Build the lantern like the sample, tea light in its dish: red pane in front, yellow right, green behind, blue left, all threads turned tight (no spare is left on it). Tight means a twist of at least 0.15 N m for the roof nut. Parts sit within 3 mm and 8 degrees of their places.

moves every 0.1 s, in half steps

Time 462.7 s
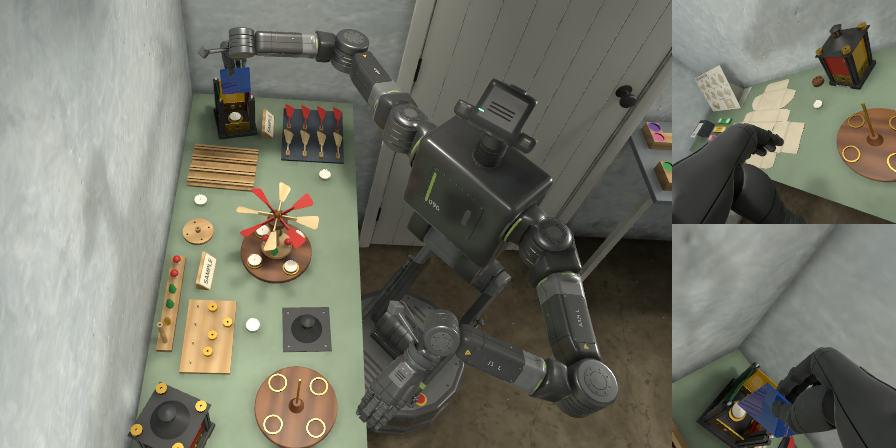C555 R455809599501600505465495593000t516541624i521555626m504554625r488551621l473550609e542770585 L559806352500600500574500567096t515512623i521394624m504394625r487393622l472396602e653770346

hold
R501502497
hold
hold
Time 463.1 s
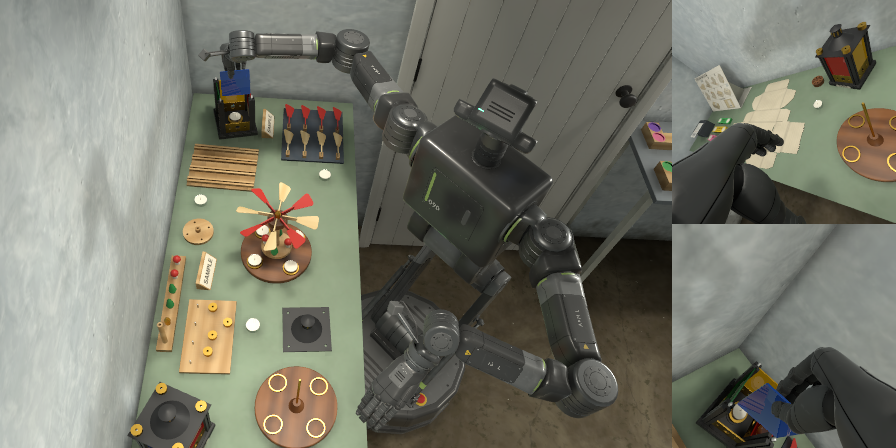C555 R455811599501600506465495593000t516541624i521555626m504554625r488551621l473550609e542770586 L559806352500600500574500567096t515512623i521394624m504394625r487393622l472396602e653770346

R503500496498496501500
R503506496497494504500
R503510496
R501512497
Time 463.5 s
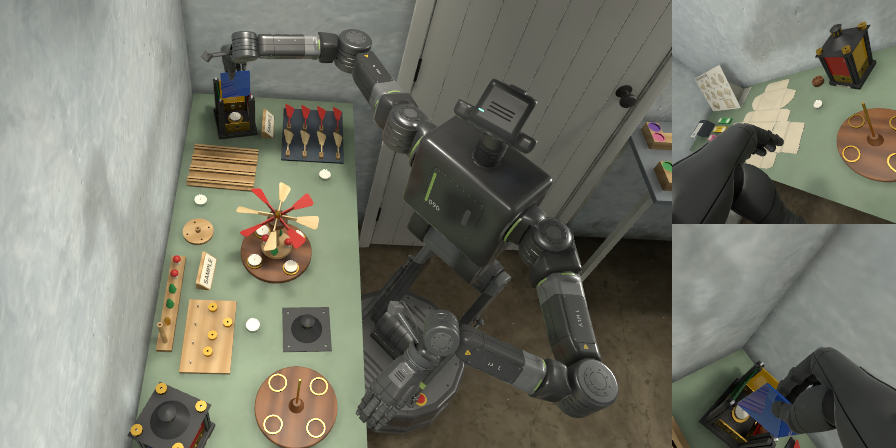C555 R456813599499600504462496593000t516541624i521555626m504554625r488551621l473550609e544771586 L559806352500600500574500567096t515512623i521394624m504394625r487393622l472396602e653770346

R501512497500498500500
R501514497
R501508497
hold
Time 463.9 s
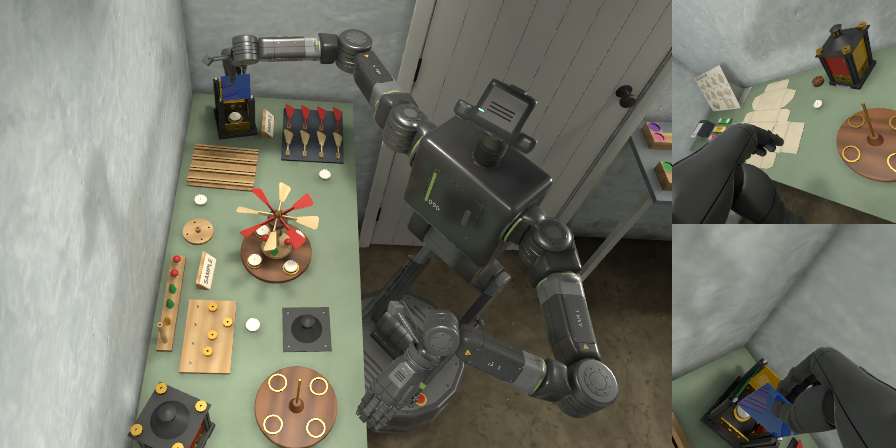C555 R456815599499600504461496592000t516541624i521555626m504554625r488551621l473550609e544771586 L559806352500600500574500567096t515512623i521394624m504394625r487393622l472396602e653770346

hold
Ri499488496m501499500
hold
R501498497
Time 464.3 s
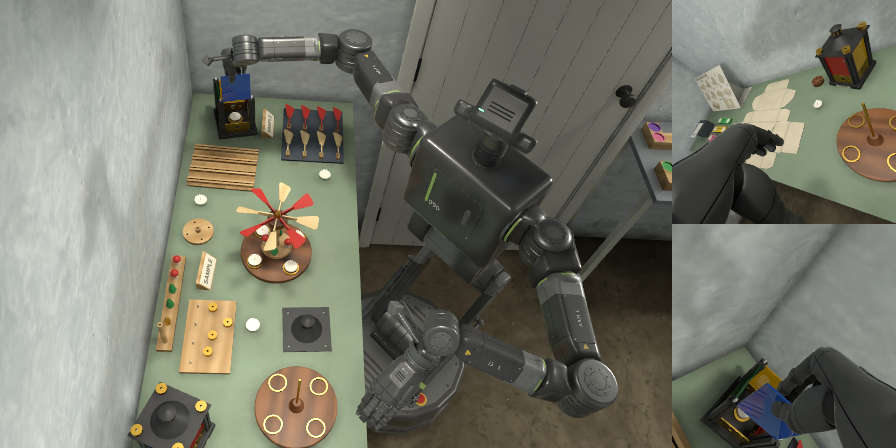C555 R455815599499600504462496592000t516541624i520555626m504554625r488551621l473550609e544771586 L559806352500600500574500567096t515512623i521394624m504394625r487393622l472396602e653770346

R501502497
R501504497
R501504497
R501504497
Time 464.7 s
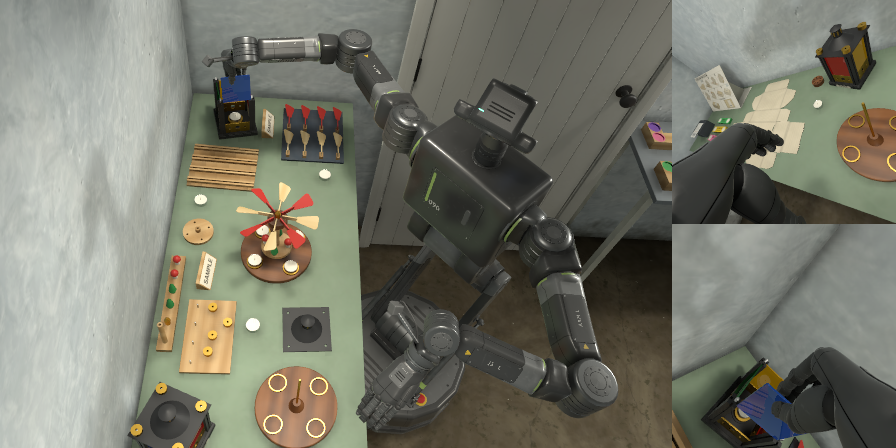C555 R455816599499600504462496592000t515541624i520555626m504554625r488551621l473550609e544771586 L559806352500600500574500567096t515512623i521394624m504394625r487393622l472396602e653770346

R501504497
R499504498
R500506500
R502504499
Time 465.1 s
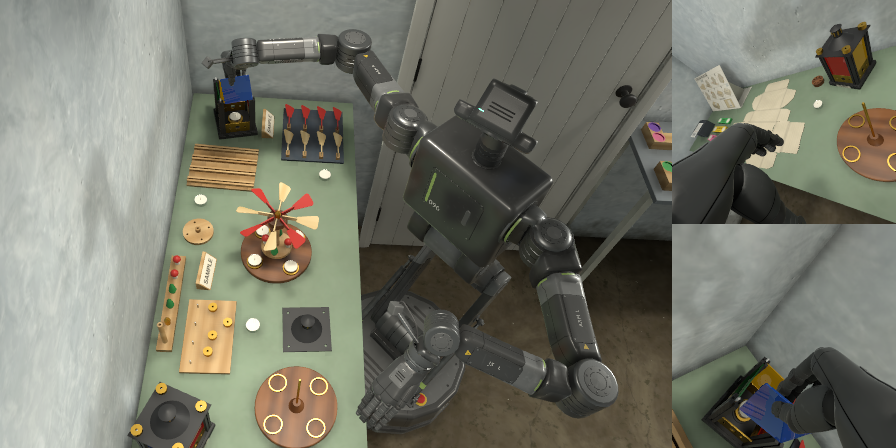C555 R455818599499600504461496592000t516541624i520555627m504554625r488551621l473550609e544771586 L559806352500600500574500567096t515512623i521394624m504394625r487393622l472396602e653770346

hold
R501498497
hold
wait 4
R502492499
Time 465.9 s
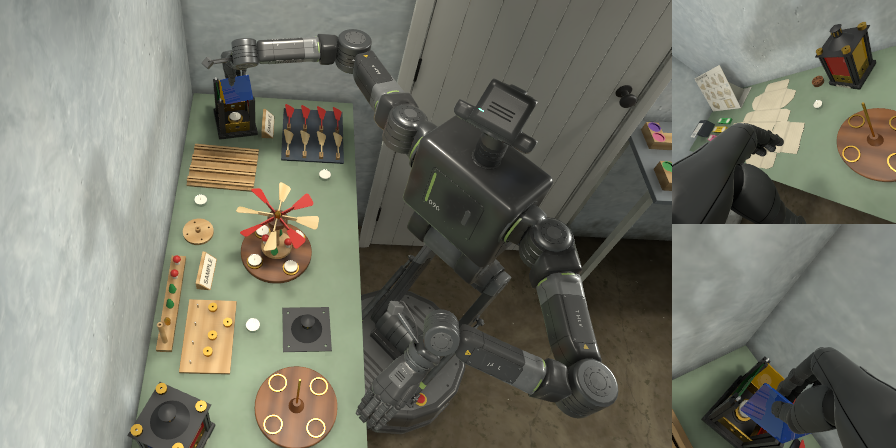C555 R455818599499600504461496592000t515541624i520555627m504554625r488551621l473550609e544771586 L559806352500600500574500567096t515512623i521394624m504394625r487393622l472396602e653770346

R502484499
R501480497
R501482497t500514495r500499499
R501488497
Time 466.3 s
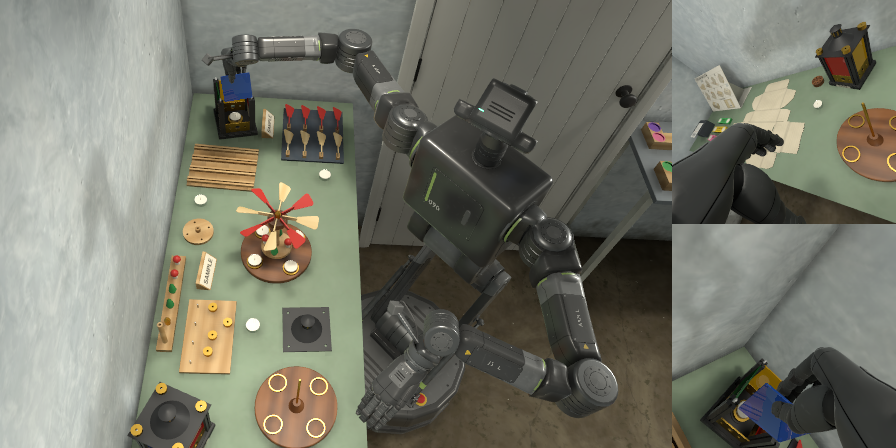C555 R455815599499600504462496592000t515541624i520555627m504554625r488551621l473550609e544771586 L559806352500600500574500567096t515512623i521394624m504394625r487393622l472396602e653770346

hold
R501496497
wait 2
R501498497501500506500
R501500497504500512500
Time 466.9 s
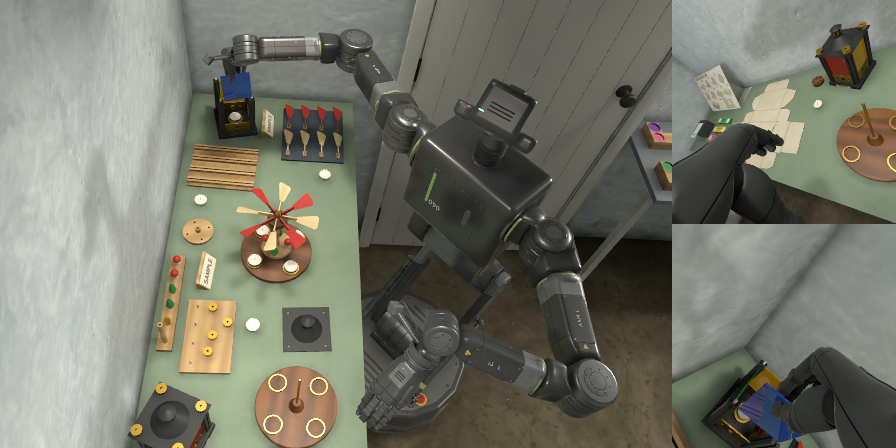C555 R455815599496600505462494592000t515541624i520555626m504554625r488551621l473550609e545771587 L559806352500600500574500567096t515512623i521394624m504394625r487393622l472396602e653770346

R503502496504500513500
R503502496503502510500
R501500497501500506500
R501498497501500502500
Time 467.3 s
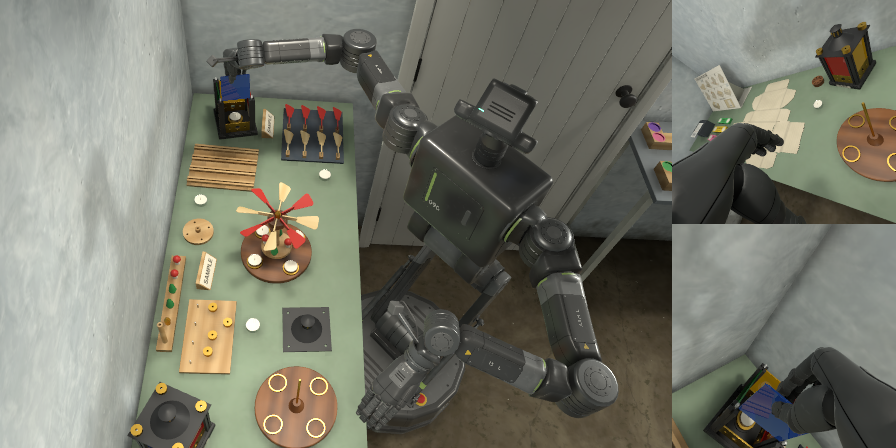C555 R455815599490599506462490592000t515541624i520554626m504554625r488552621l473550609e548771588 L559806352500600500574500567096t515512623i521394624m504394625r487393622l472396602e653770346

hold
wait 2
R501500497
R502502499497500499500
R500504500
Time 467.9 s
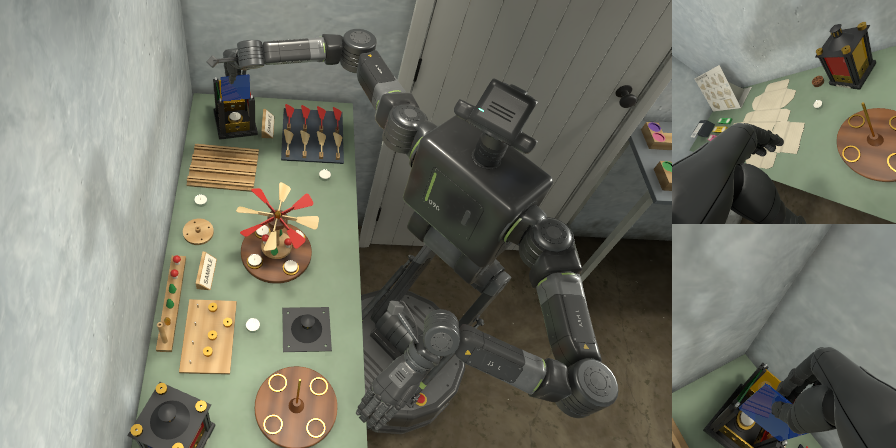C555 R455816599491599506462491592000t515541624i520554626m504554625r488552621l473550609e548771588 L559806352500600500574500567096t515512623i521394624m504394625r487393622l472396602e653770346

R500504500
R501504497
R501504497
R501504497
